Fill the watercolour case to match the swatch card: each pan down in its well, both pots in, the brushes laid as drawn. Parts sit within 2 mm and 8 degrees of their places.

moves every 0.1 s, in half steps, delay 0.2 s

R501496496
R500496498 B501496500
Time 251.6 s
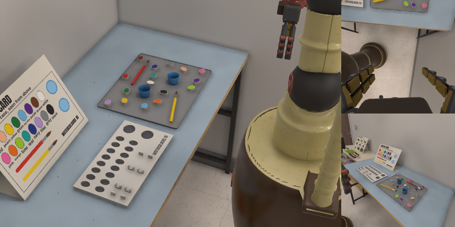C540 R605738624500600500529500596132e597591553

B505487501
B510476503
B515464504
R499502506 B519454505
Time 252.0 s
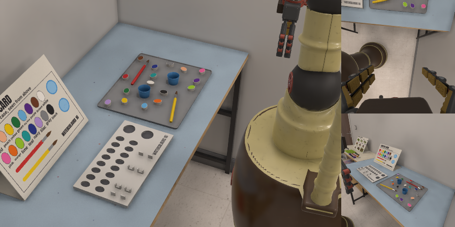C540 R604737629500600500528500596132e596591560

B521447506
B523443506
B524442506
B523444506
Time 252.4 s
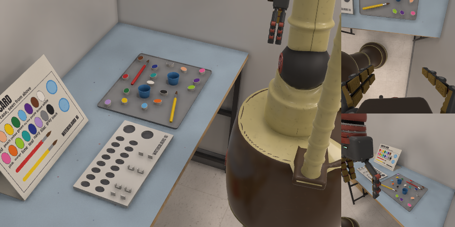C540 R599738654500600499527500596132e593591583

B520449506
B517456505
B514466504
B509477502
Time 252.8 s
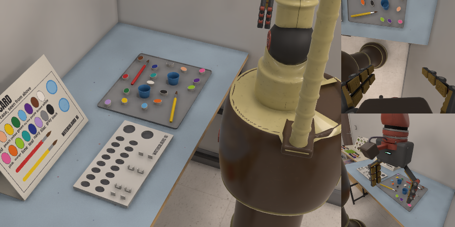C540 R594738678501600499525501597132e589591606

B504490501
hold
hold
hold
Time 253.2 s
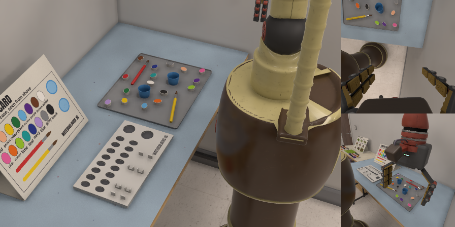C540 R592738684500600499525501597132e588590611

hold
hold
hold
hold
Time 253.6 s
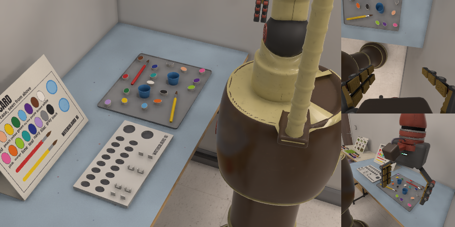C540 R592738684500600499525500597132e588591613

hold
R486498497502500500460
R465504499502500500460
R433510500500500500460
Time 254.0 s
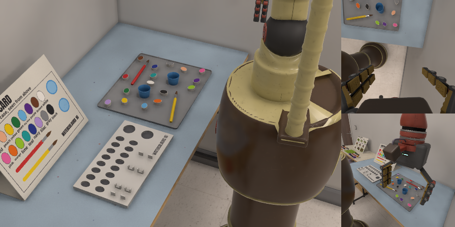C540 R591738684500600500525500597132e587591612

R404514500500502502500
R384518498
R376522497500502502460
R374522496500504502460
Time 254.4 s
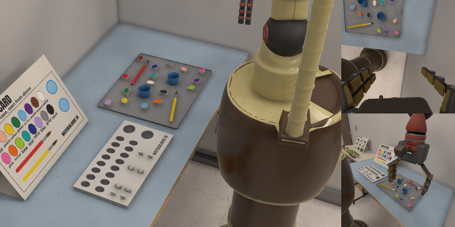C540 R572742684501600500526500597122e578593615

R374522498502504502460
R376524497502504502460
R376526499501504504460
R376526499499504504460
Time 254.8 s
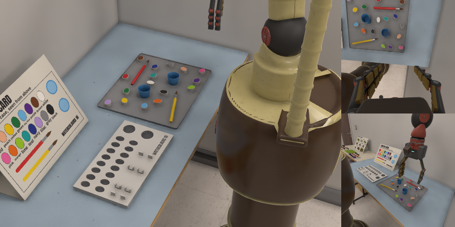C540 R544747684501600500529500596086e564598618

R374528498500504502465
R374530498
R376532499502502502500
R378534499501504504500
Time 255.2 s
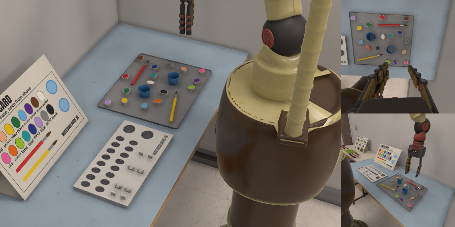C540 R516754685501600500531500595050e549606622

R378538499501504504500
R380542499502504502500
R382546500500504502500
R385554501
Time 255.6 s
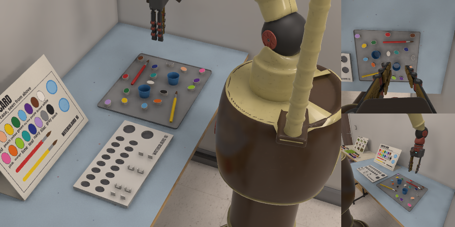C540 R489763685501600500534500594042e533618625

R392562500501504504500
R409572497
R429574497
R462562498
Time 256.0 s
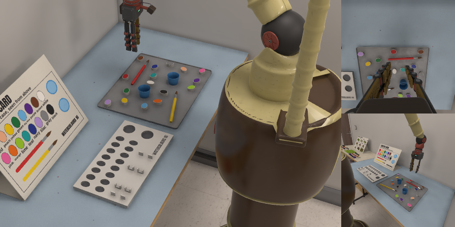C540 R466778685501600499537500593042e518635628

R486540499
R498516500
R502502498
hold
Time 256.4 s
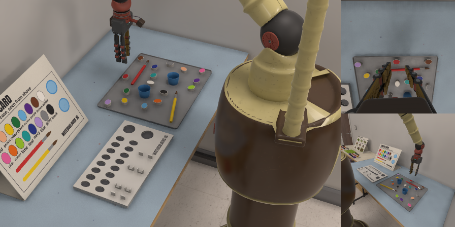C540 R460788685500600500537500593042e514645629

hold
hold
hold
R502494498
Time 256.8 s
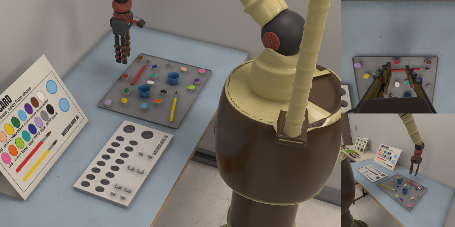C540 R460788685500600500537500593042e514645630

R505492497
hold
hold
hold
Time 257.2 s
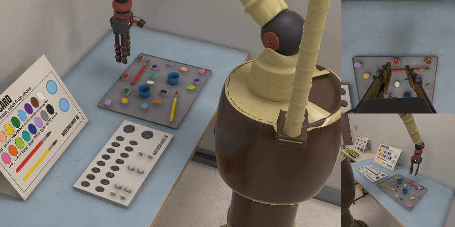C540 R461787685499600500537500593042e514644629

R499510494500502498500
R500528492500504498500
R500554488500508500500
R500566488500510500500
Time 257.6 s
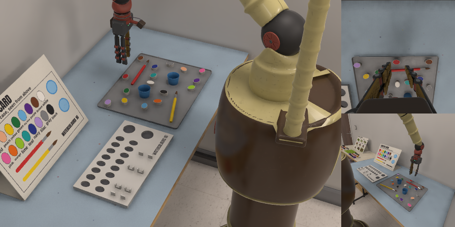C540 R460791684501600500538500593042e513647630

R502558490500508500500
R503538496
R503516496
hold
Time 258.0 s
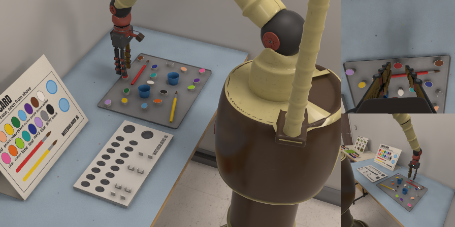C540 R460803683501600500543500590042e511656631

hold
hold
R502508498
R502520498502500500484
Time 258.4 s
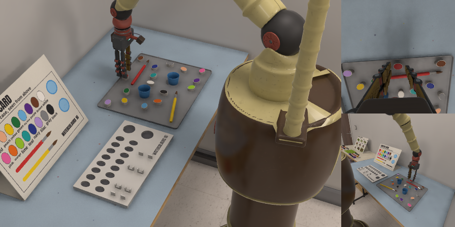C540 R460804683500600500543500590042e511657631

R502522498
R500514498
R500504498
hold
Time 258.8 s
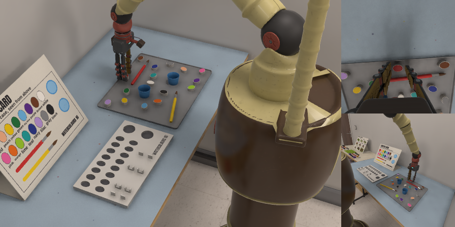C540 R460809683500600500543499590039e510660632

hold
hold
hold
R502480498
R501462494
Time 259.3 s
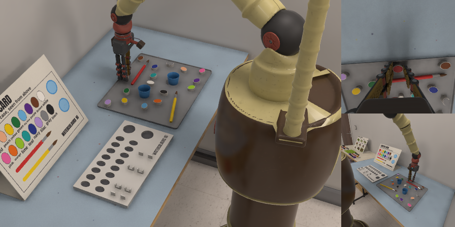C540 R460809683500600501543499590030e510661632

R497442475500502500500
R495436446498506500500
R486446411498514500500
R482466382498524500500
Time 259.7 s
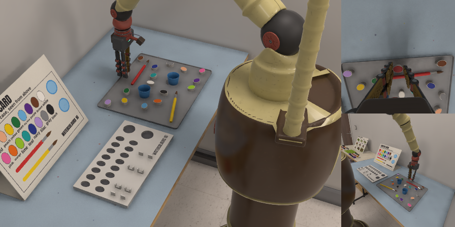C540 R460801680500600501544499590030e511650628

R478482369500536500500
R479492367498544500500
R480496369498546500500
R480498369498546500500
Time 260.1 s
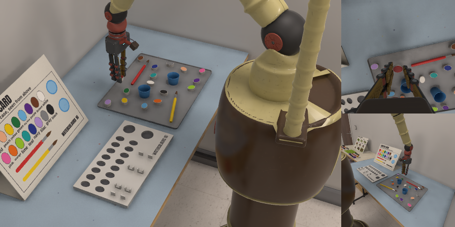C540 R455794655500600501562499578030e506639613

R481498367498546500500
R479498367498546502500
R479496367498546502500
R479496367498546500500
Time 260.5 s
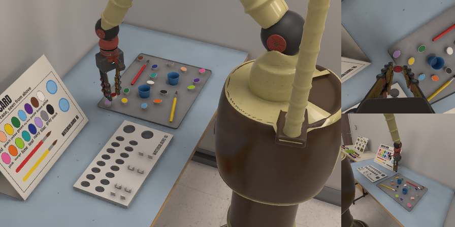C540 R451795627500600501585499552030e500635597

R478498369498546500500
R480500369498546502500
R478498369498546502500
R478496369498546502500
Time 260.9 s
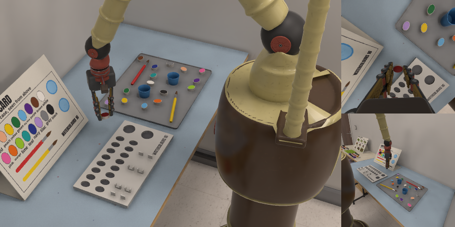C540 R445795594500600501599499516030e495633580

R478496369498546502500
R480496371498546502500
R480500371498546500500
R479504373496542499500
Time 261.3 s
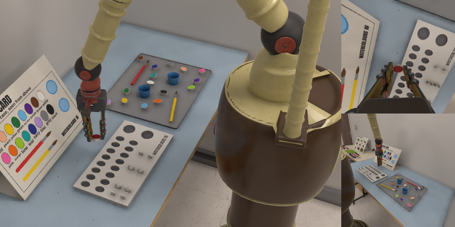C540 R441795569500600501599500485030e493633562

R478512381498530502500
R483520396498518502500
R490526430
R497526467
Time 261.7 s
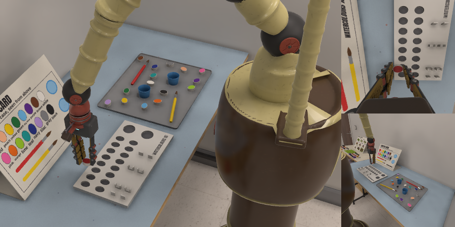C540 R436797543501600501591500460030e490638545

R500514492
R500502500
hold
hold
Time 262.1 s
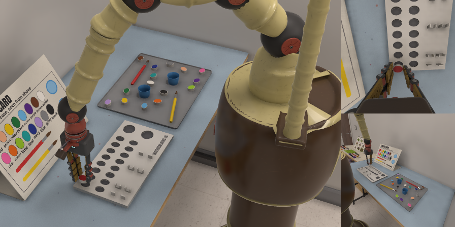C540 R435802535500600500591500458030e489641543

hold
hold
R503496505
hold
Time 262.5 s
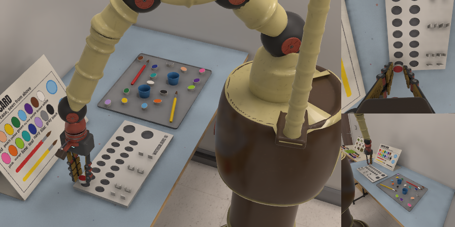C540 R435802535500600500591500458030e489641542

hold
hold
hold
R505500503
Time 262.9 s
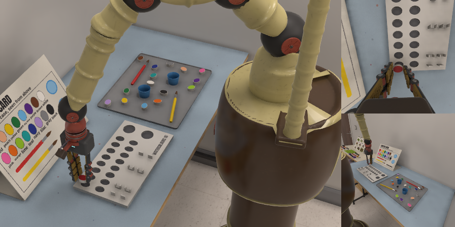C540 R435802536500600500591500458030e489641543

R507502504
R507506504
R506510501
R504512501
R502512500
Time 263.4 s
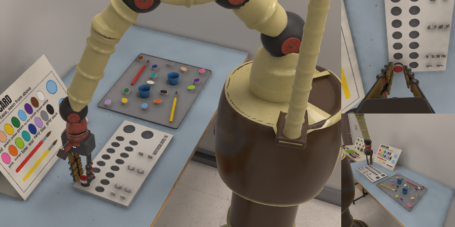C540 R436803536500600500591500458030e488643543

R502510500
R504508503
R504506503
R502506500
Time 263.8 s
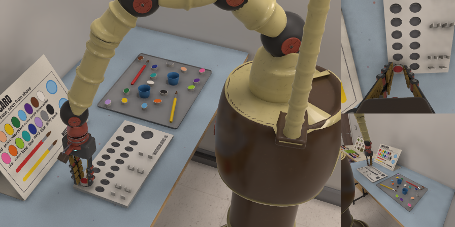C540 R436807536500600500591500458030e488645543

R502504500
hold
hold
R502496500
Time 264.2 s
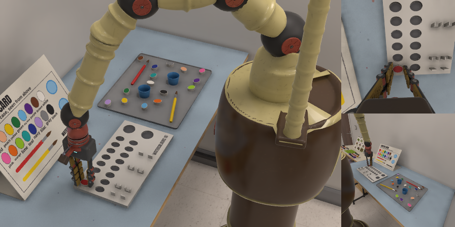C540 R436808536500600500591500458030e487646543

hold
hold
hold
R502496502500500500512
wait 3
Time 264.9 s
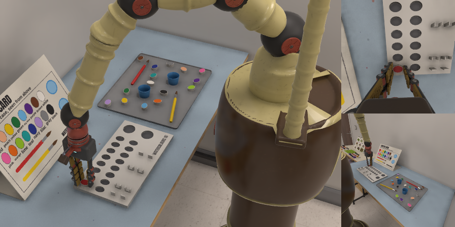C540 R436808536501600501591500458030e487646543

hold
hold
hold
hold
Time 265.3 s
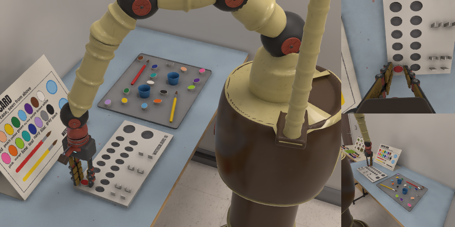C540 R436808536501600500591500458041e487646543

R504492501
R504480501
R507466508
R515450526
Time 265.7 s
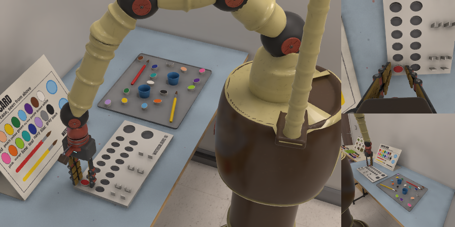C540 R436807536500600500591500458042e488645543

R528448551500502502500
R544458581500506500500
R558474604498508498500
R561486611500510500500
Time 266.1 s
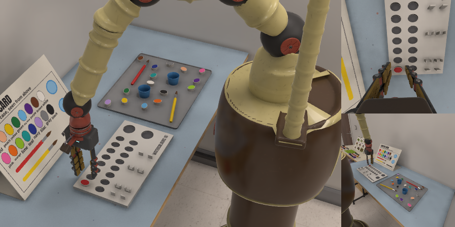C540 R440798544499600500590501457042e492634550

R560494613500512500500
R561498611500514498500
R559498610502514498500
R563498611502514498500
